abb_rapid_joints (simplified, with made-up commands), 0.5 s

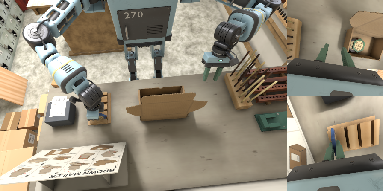R joints 98 37 -105 83 -99 81 -43, 525 -284 80, 0 -21 -98, -100 -2 0, 8. L joints 79 64 -66 125 71 -83 58, 438 276 196, 35 -10 -93, -2 -99 10, 40. Torso joints 504. Base. Camera 838 -39 840, -47 0 -89, 8 100 -4
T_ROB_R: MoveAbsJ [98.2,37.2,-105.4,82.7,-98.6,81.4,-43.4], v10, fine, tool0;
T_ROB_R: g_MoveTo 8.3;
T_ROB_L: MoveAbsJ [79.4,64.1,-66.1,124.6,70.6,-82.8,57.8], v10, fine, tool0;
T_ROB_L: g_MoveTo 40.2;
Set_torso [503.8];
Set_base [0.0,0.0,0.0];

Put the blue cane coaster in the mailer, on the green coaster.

T_ROB_R: MoveAbsJ [106.6,44.0,-102.0,99.2,-96.8,81.3,-47.9], v200, fine, tool0;
T_ROB_R: g_MoveTo 6.4;
T_ROB_L: MoveAbsJ [79.6,64.2,-65.9,124.7,70.7,-82.9,57.9], v10, fine, tool0;
Set_torso [503.0];
